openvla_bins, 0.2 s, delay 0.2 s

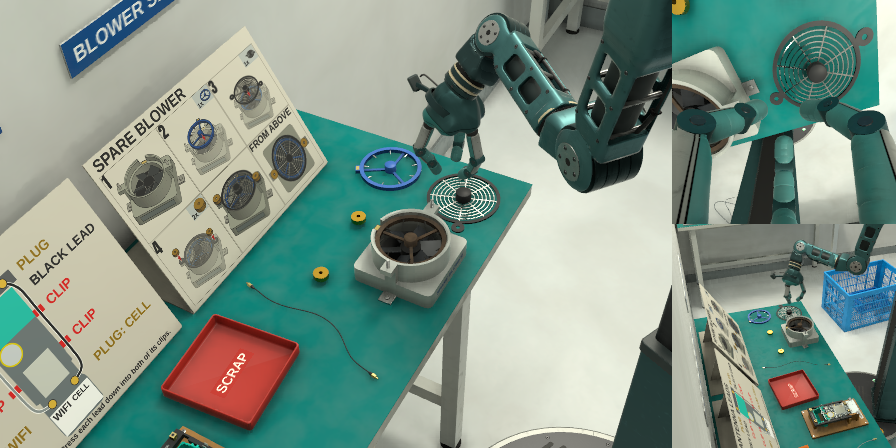R 195 -101 1439, 7 71 70, 98 -17 7, 34, tips 0 -26 153, 22 13 153, -22 13 152. Camera 1076, -7 -71 -70

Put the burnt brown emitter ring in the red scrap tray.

116 140 115 129 132 131 60 128 128 128 128 128 128 128 128 128
